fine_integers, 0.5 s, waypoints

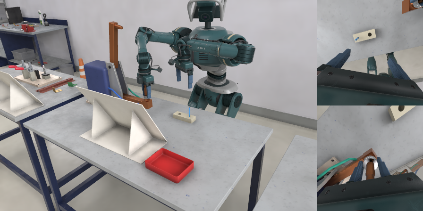R 520 7 129, 0 0 -100, 12 99 0, 39. L 373 155 199, -1 -1 -100, -23 -97 1, 110. Base. Camera 1266 1132 710, -53 -73 -44, -79 61 -6
52049,707,12882,-1905,-31321,8,3927,37324,15484,19890,31104,-3592,-62,11000,0,0,0

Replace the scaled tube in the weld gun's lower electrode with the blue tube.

52308,880,12897,14615,-27821,19,16,37384,15553,19872,31100,-3592,-83,11000,6,3,3
